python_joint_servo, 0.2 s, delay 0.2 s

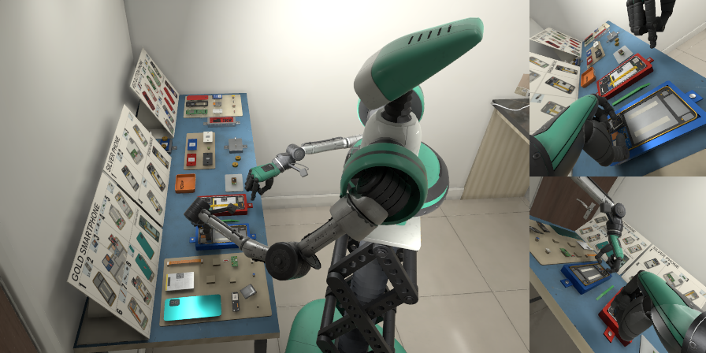R joints -5 41 -23 115 54 -29 -23, 418 -104 924, 31 31 -90, 65 62 44, 0, tips 21 44 80, 18 48 125, 6 44 74, -10 40 66, -22 39 59. L joints 39 20 -41 69 65 -65 -45, 523 69 884, -6 -1 -100, -40 92 2, 17, tips 17 -25 107, 17 -69 108, 7 -43 71, -10 -41 62, -22 -40 56. Torso joints 385. Base. Camera 88 1031 1941, 19 -76 -62, -97 -26 2
right.servo_j([-0.095, 0.722, -0.405, 2.012, 0.949, -0.498, -0.395])
right.gripper.move(0.000)
right.move_thumb(0.021, 0.044, 0.080)
right.move_index(0.018, 0.048, 0.125)
right.move_middle(0.006, 0.044, 0.074)
right.move_ring(-0.010, 0.040, 0.066)
right.move_little(-0.022, 0.039, 0.059)
left.servo_j([0.679, 0.353, -0.708, 1.205, 1.128, -1.140, -0.780])
left.gripper.move(0.017)
left.move_thumb(0.017, -0.025, 0.107)
left.move_index(0.017, -0.069, 0.108)
left.move_middle(0.007, -0.043, 0.071)
left.move_ring(-0.010, -0.041, 0.062)
left.move_little(-0.022, -0.040, 0.056)
torso.move(0.385)
base.move(0.000, 0.000, 0.000)

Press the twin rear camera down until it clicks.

right.servo_j([0.051, 0.587, -0.477, 1.912, 0.865, -0.605, -0.349])
right.move_ring(-0.010, 0.040, 0.067)
left.servo_j([0.422, 0.615, -0.625, 1.610, 1.100, -1.079, -0.623])
left.gripper.move(0.008)
left.move_thumb(0.017, -0.030, 0.107)
left.move_index(0.017, -0.063, 0.108)
left.move_middle(0.006, -0.044, 0.075)
left.move_ring(-0.010, -0.040, 0.066)
left.move_little(-0.021, -0.039, 0.059)
